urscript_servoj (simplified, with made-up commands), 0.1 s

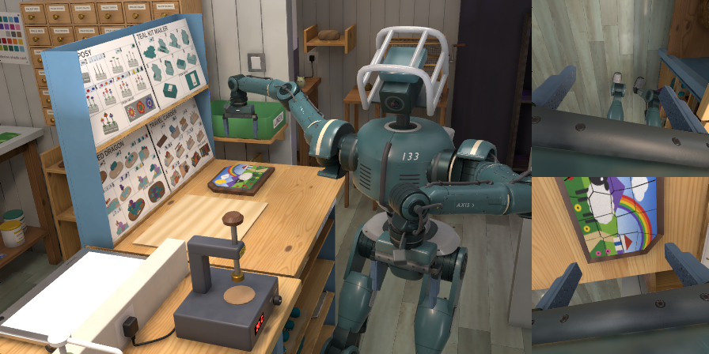R joints 60 133 -102 35 129 -89 -119, -194 -761 184, 0 0 -100, 31 -95 0, 110. L joints 108 36 -95 77 103 -98 41, 537 215 211, 0 0 -100, 0 -100 0, 110. Torso joints 377. Base. Camera 1457 554 886, -74 -54 -39, -57 82 -5
right: servoj([1.0479, 2.3220, -1.7742, 0.6087, 2.2583, -1.5452, -2.0795])
right: rq_move(0)
left: servoj([1.8829, 0.6270, -1.6658, 1.3375, 1.7965, -1.7152, 0.7163])
left: rq_move(0)
set_torso([0.377])
set_base([0.000, 0.000, 0.0000])

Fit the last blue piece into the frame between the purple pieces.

right: servoj([1.0485, 2.3160, -1.7741, 0.5920, 2.2557, -1.5523, -2.0870])
